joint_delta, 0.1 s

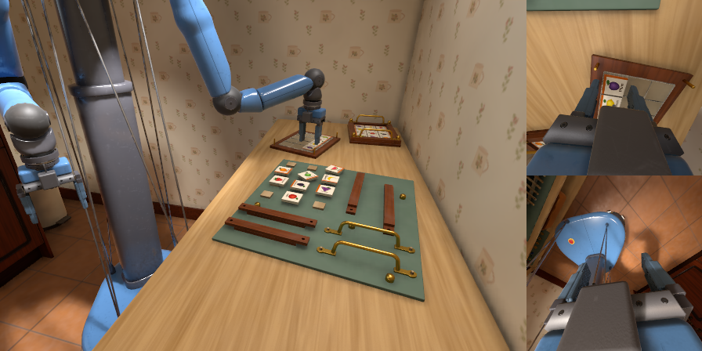R joints -4 -47 136 0 -90 4, 159 -210 836, 0 0 -100, 0 -100 0, 94. L joints 70 12 95 0 -106 -143, 227 615 857, 1 0 -100, -96 -29 -1, 53. Torso joints 711. Base. Camera 945 -206 1233, -69 57 -44, 63 77 0

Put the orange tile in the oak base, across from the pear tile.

R503500500500500497500 L463460567500474552503 B500500500
